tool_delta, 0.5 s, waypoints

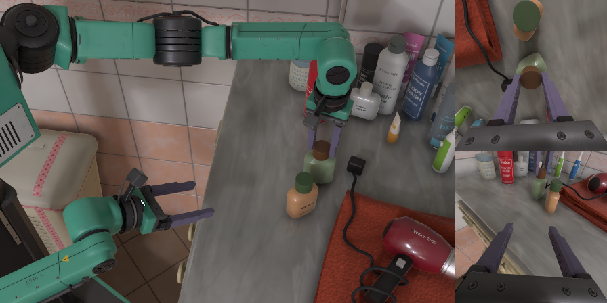R -84 857 594, 78 42 47, 52 0 -86, 64. L 170 853 717, -1 100 0, -89 -1 45, 35. Camera 960, -2 77 64, 100 3 0

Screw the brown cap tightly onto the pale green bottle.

R500499500 L499498503500500502494
